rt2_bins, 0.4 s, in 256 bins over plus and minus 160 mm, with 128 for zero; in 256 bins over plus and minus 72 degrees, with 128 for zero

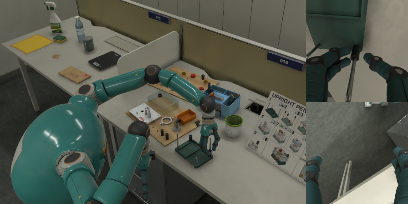R 343 -265 225, 0 0 -100, 0 100 0, 126, tips 0 -75 146, 12 74 147, -12 74 147. L 649 25 53, 4 -20 -98, 84 54 -7, 23, tips 0 21 146, 12 -19 147, -12 -19 146. Base. Camera 389 -1113 1196, 1 81 -59, 100 -6 -7

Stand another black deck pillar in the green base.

0 128 128 128 128 128 128 0 128 128 128 128 128 128 128 128 128 128 128 180 128 128 128 207 128 128 128 128 128 128 128 128 128 128 128 128
